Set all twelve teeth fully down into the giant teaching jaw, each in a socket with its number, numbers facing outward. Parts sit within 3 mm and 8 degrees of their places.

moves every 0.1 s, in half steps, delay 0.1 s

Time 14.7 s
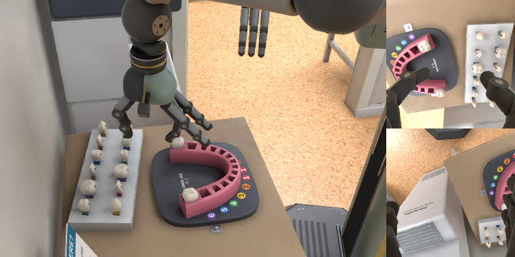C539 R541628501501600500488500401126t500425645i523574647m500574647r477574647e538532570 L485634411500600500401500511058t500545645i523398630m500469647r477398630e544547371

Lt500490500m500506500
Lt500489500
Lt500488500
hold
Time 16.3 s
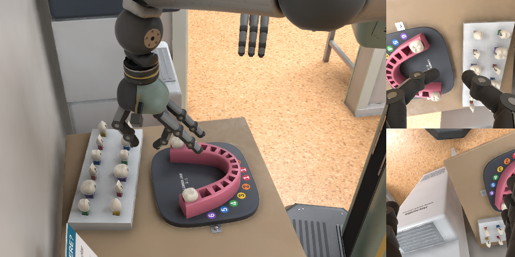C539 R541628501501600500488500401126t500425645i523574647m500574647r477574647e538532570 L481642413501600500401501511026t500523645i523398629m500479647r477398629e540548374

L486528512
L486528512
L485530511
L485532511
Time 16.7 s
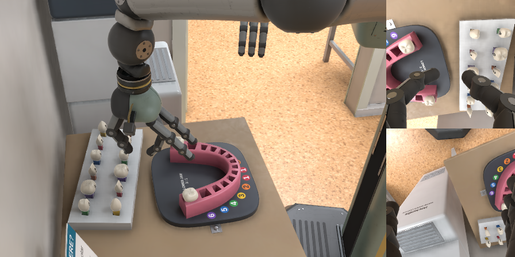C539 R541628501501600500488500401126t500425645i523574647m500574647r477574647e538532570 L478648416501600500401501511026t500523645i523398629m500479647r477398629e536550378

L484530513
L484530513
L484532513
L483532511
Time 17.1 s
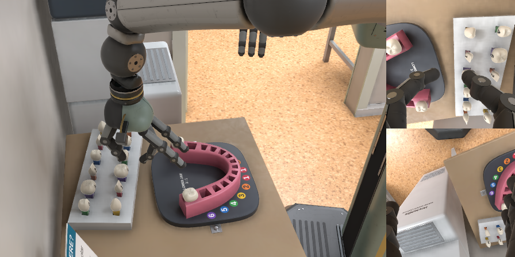C539 R541628501501600500488500401126t500425645i523574647m500574647r477574647e538532570 L474656418501600500401501511026t500523645i523398629m500479647r477398629e531554382

L486530512
L486528512
L487526510499500503500e483526518
L489526509
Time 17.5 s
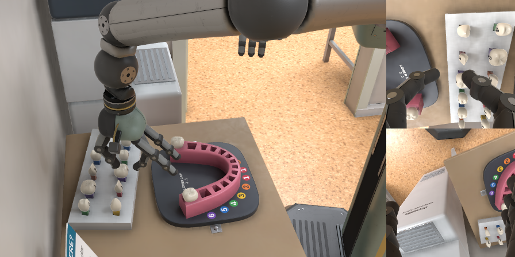C539 R541628501501600500488500401126t500425645i523574647m500574647r477574647e538532570 L470663420501600500401501511026t500523645i523398629m500479647r477398629e527558386

L489524509
L489520509
L491518510
L493516509
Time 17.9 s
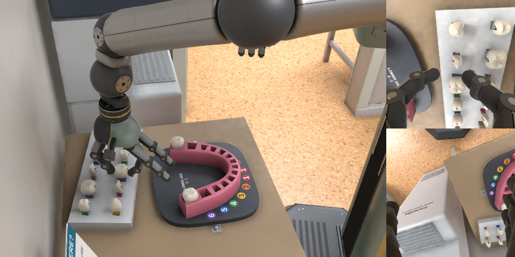C539 R541628501501600500488500401126t500425645i523574647m500574647r477574647e538532570 L466669422500600500401500511026t500523645i523398629m500479647r477398629e524562389

L494514507
L495510504
L499506503
L501502502
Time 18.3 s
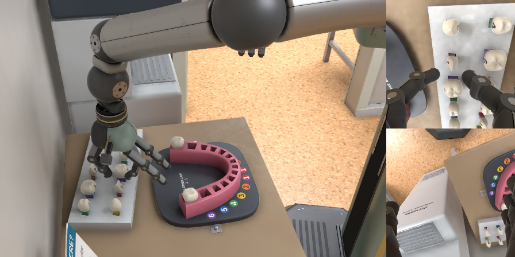C539 R541628501501600500488500401126t500425645i523574647m500574647r477574647e538532570 L464672423500600500401500511026t500523645i523398629m500479647r477398629e523564392

hold
hold
L501508502
L500518500
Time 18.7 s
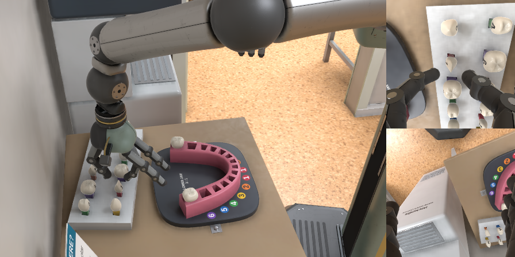C539 R541628501501600500488500401126t500425645i523574647m500574647r477574647e538532570 L464673423500600500401500511026t500523645i523398629m500479647r477398629e523565392

L500528500
L498530501
L500524500
L502516499
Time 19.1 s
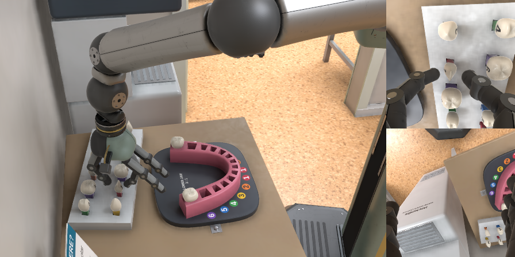C539 R541628501501600500488500401126t500425645i523574647m500574647r477574647e538532570 L463679423500600500401500511026t500523645i523398629m500479647r477398629e521568394

L503508503
L502502504
hold
L503498501
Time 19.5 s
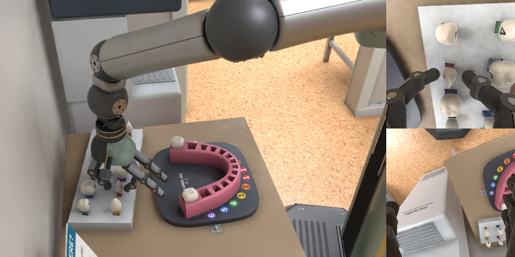C539 R541628501501600500488500401126t500425645i523574647m500574647r477574647e538532570 L463682423500600500401500511026t500523645i523398629m500479647r477398629e521570394

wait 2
Lt500497500m500504500
L505498502t500495500m500505500
Lm500505500
Lt500495500m500505500
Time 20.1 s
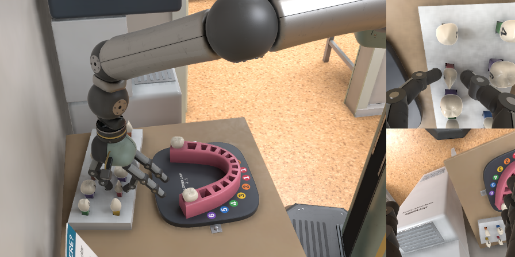C539 R541628501501600500488500401126t500425645i523574647m500574647r477574647e538532570 L464682423499600500401500511020t500520645i523398629m500482647r477398629e521570394

Lt500495500m500505500
Lm500505500
Lt500498500m500501500
Lt500492497i500502502m500514494r500502502
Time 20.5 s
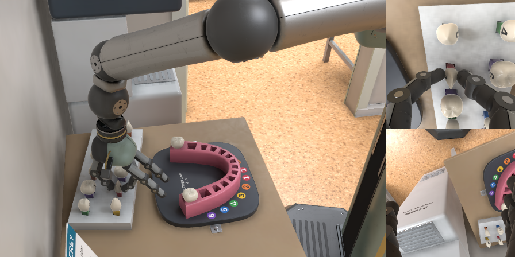C539 R541628501501600500488500401126t500425645i523574647m500574647r477574647e538532570 L464682423499600500401500511013t500516645i523398629m500486647r477398629e521570394

Lt500484492i500506505m500526486r500506505
L503496501t500477488m500535479
L503484503i500506505m500533480r500506505
L502466504i500506505r500506505
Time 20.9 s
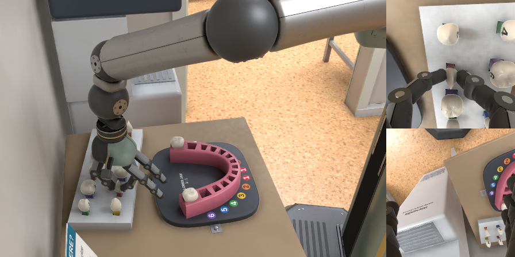C539 R541628501501600500488500401126t500425645i523574647m500574647r477574647e538532570 L464682423500600500401500511008t500515644i523403634m500489646r477403634e521570394

L501438502i500507505r500507505
L506418500i500507505r500507505
L517418504
L534434510500498500500i500505503r500505503
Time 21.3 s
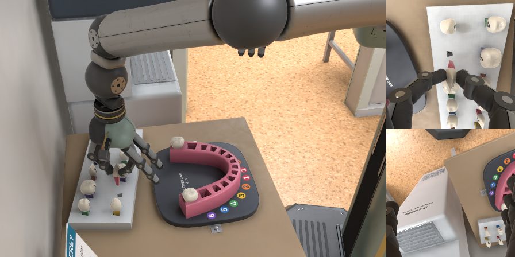C539 R541628501501600500488500401126t500425645i523574647m500574647r477574647e538532570 L464668423499600500401499511008t500514644i523410639m500489646r477410639e523564391

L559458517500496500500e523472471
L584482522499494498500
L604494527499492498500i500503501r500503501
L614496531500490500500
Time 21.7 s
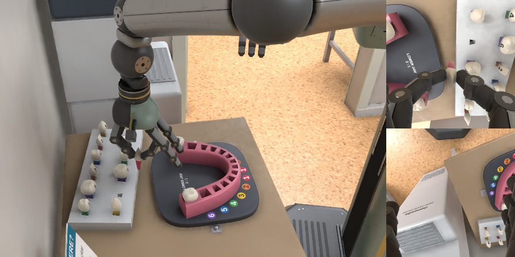C539 R541628501501600500488500401126t500425645i523574647m500574647r477574647e538532570 L478660427499600499400499507008t500514644i523414642m500489646r477414642e529558384

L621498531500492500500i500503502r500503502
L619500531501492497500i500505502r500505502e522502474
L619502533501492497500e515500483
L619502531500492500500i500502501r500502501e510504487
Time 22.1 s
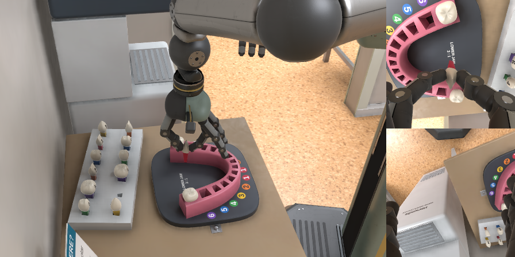C539 R541628501501600500488500401126t500425645i523574647m500574647r477574647e538532570 L504660433499600499400499500000t500510642i523419644m500497642r477419644e536558375

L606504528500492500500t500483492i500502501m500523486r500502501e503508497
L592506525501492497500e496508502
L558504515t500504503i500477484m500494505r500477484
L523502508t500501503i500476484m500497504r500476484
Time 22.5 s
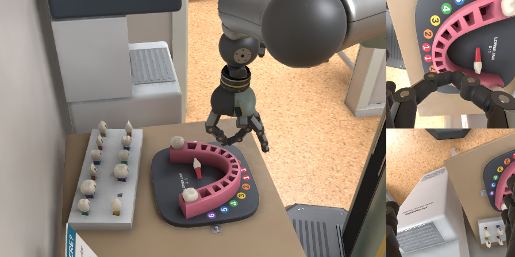C539 R541628501501600500488500401126t500425645i523574647m500574647r477574647e538532570 L526661439499600500400499495000t500509642i523421645m500497643r477421645e537560374

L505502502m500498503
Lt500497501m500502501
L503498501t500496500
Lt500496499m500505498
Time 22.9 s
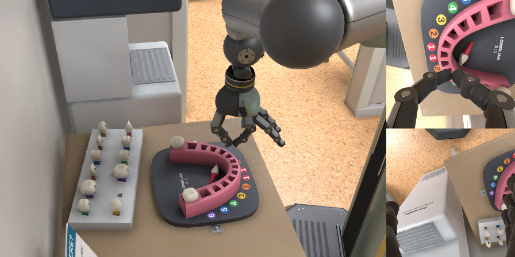C539 R541628501501600500488500401126t500425645i523574647m500574647r477574647e538532570 L527662439500600500400500495000t500510645i523398630m500494647r477398630e536560374

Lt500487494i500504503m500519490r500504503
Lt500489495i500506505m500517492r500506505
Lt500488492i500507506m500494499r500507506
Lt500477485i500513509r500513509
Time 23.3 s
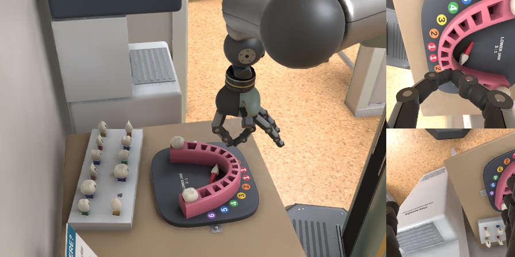C539 R541628501501600500488500401126t500425645i523574647m500574647r477574647e538532570 L527662439500600500400500495000t500508645i523402633m500496646r477402633e536560374

Lt500477484i500513509m500486504r500513509
Lt500480484i500513508m500486504r500513508
Lt500487487i500514507m500486503r500511506
Li500514507m500485502
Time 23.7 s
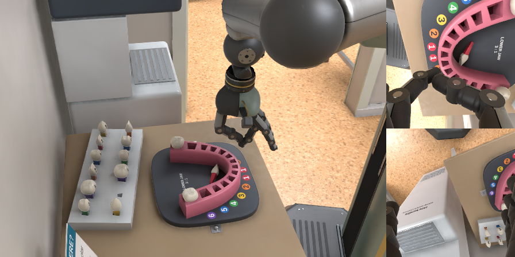C539 R541628501501600500488500401126t500425645i523574647m500574647r477574647e538532570 L527662439500600500400500495000t500486630i523416642m500479650r477416642e536560374

Lt500496495i500514506m500485501r500505502
Li500515505m500485501
Li500515505m500485500
Lt500499498i500515504m500485499
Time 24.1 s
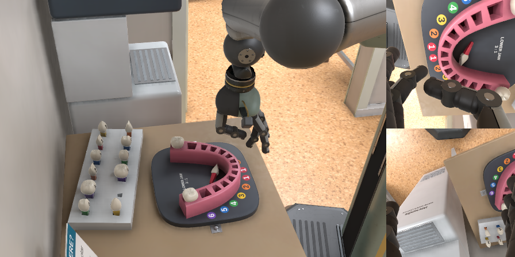C539 R541628501501600500488500401126t500425645i523574647m500574647r477574647e538532570 L527662439500600500400500495003t500481623i523434650m500461652r477423645e536560374

Li500515503m500485499
Li500515502m500485498
Li500515502m500485497
Li500515501m500485496
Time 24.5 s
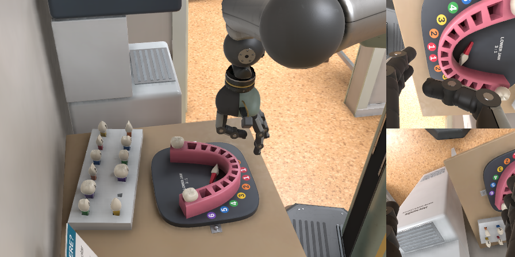C539 R541628501501600500488500401126t500425645i523574647m500574647r477574647e538532570 L527662439500600500400500495020t500480622i523452654m500443650r477423645e536560374

L499500503500502500500i500515500m500488497
L493504503500504500500i500515499m500492498
L485506506500508500500i500515499m500494498
L479510506500512500500t500501501i500515498m500495499
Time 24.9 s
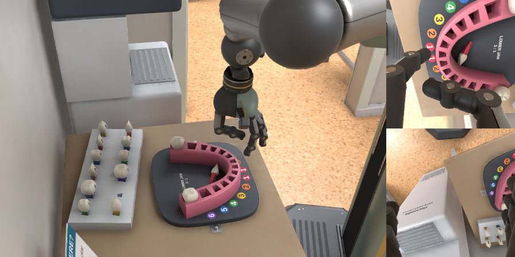C539 R541628501501600500488500401126t500425645i523574647m500574647r477574647e538532570 L526663439500600500400500497033t500480622i523470654m500429647r477423645e536560374

L475512508498514501500i500515497m500495499
L473514507499514503500t500501502i500515496m500496499
L471514508501514502500i500514496
L470514506500516500500i500514495
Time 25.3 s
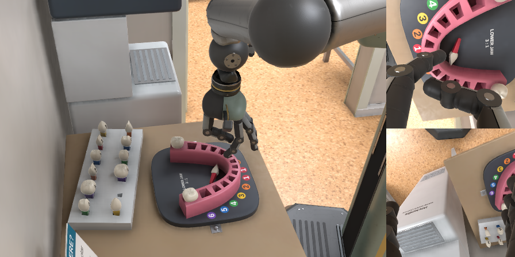C539 R541628501501600500488500401126t500425645i523574647m500574647r477574647e538532570 L519666441499600499400500507040t500481623i523487650m500424646r477423645e533561377

L471514508500516500500i500513495
L471514508500516500500i500510495
L471514508500516500500i500507496
L471514508500514500500i500505496
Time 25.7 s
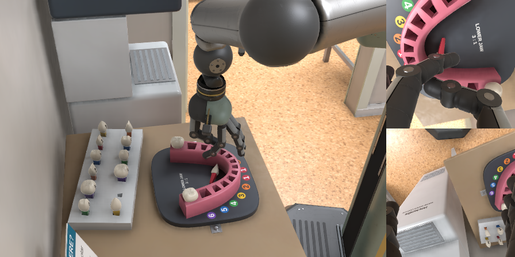C539 R541628501501600500488500401126t500425645i523574647m500574647r477574647e538532570 L512670442500600500402500520041t500481623i523502645m500423645r477423645e531563380

L471514508501514502500i500504496
L471514508501516502500i500503496e486500519
L474512506500514500500i500503496
L479508506500510500500i500503496
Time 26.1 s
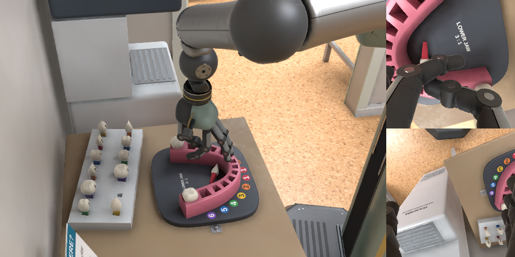C539 R541628501501600500488500401126t500425645i523574647m500574647r477574647e538531570 L505673443500600500405500531041t500481624i523507640m500423645r477423645e528564383

L488506503498506501500i500503496
L494504502499504503500i500503496
L499500503i500503496
Li500503496
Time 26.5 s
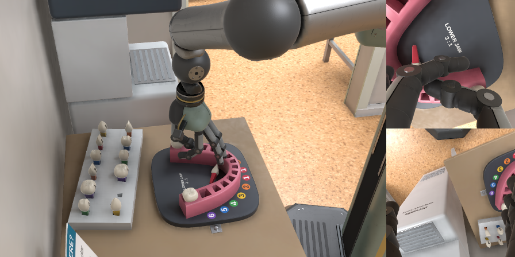C539 R541628501501600500488500401126t500425645i523574647m500574647r477574647e538531570 L502675444500600500407500535041t500481624i523511635m500423645r477423645e526564386

L501498502500500500500i500503496
Li500502496
L503500503502502499500i500502496
L503502503506504498500i500502496
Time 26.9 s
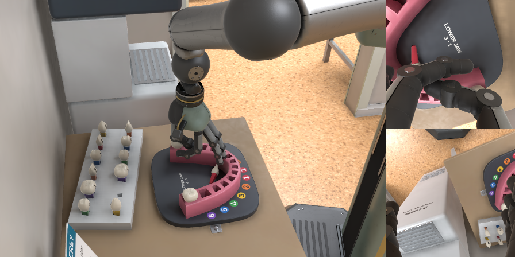C539 R541628501501600500488500401126t500425645i523574647m500574647r477574647e538531570 L502675444500600500407500536041t500481624i523514630m500423645r477423645e526564386

L503508503509504496500i500502496
L502512504513506495500i500502496
L502514504511506495500i500502496
L503518503507504497500i500501496
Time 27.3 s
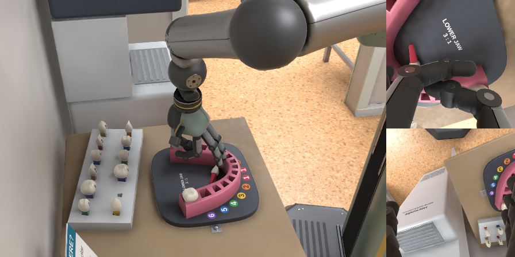C539 R541628501501600500488500401126t500425645i523574647m500574647r477574647e538531570 L502677444503600508408500539041t500481624i523516625m500423645r477423645e528566383

L503522503i500501496
L503528501i500501496
L503530501i500501496
L503528501i500501496
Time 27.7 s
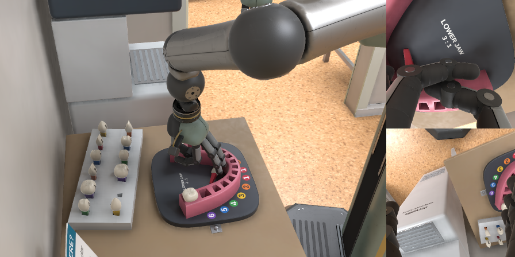C539 R541628501501600500488500401126t500425645i523574647m500574647r477574647e538531570 L503683445505599510409500540041t500481624i523518620m500423645r477423645e528570383

L501524502i500501496
L501518502i500500498
L503510501i500500499
hold
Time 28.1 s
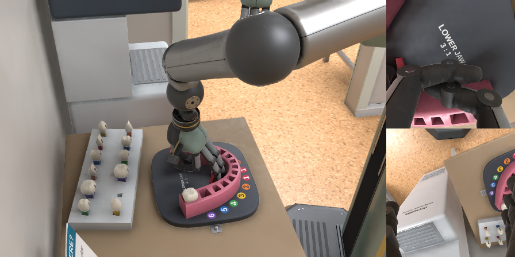C539 R541628501501600500488500401126t500425645i523574647m500574647r477574647e538531570 L502688445504599510409500541041t500481624i523518616m500423645r477423645e527573384

hold
L498498501498498501500
L496498500499494503500
L492496497499490503500
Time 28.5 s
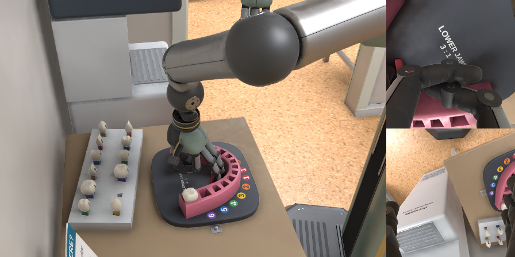C539 R541628501501600500488500401126t500425645i523574647m500574647r477574647e538531570 L502689444504600509408500539041t500481624i523518616m500423645r477423645e527573384

L485496491499486503500
L479494487498480505500
L475494482496474506500
L474494478496470506500
